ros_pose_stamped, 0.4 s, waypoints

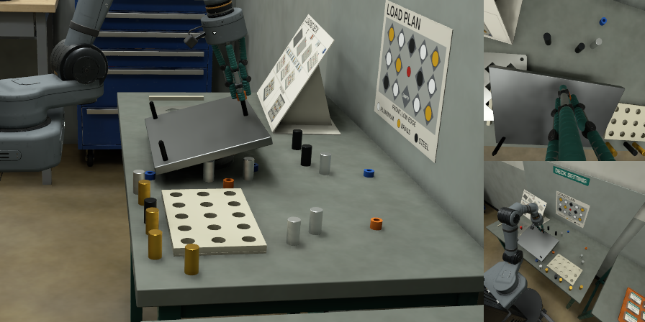R 575 177 990, 28 1 -96, 77 -59 22, 22. Base. Camera 241 -1686 1483, 17 93 -33, 99 -17 5
pose: {position: {x: 0.5751, y: 0.1768, z: 0.9902}, orientation: {x: 0.883, y: 0.448, z: 0.128, w: 0.062}}
gripper: {position: 0.0223}
base: {forward: 0.0000, left: 0.0000, turn_left: 0.000}

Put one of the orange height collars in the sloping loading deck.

pose: {position: {x: 0.5831, y: 0.1771, z: 0.9559}, orientation: {x: 0.883, y: 0.448, z: 0.127, w: 0.061}}
gripper: {position: 0.0127}
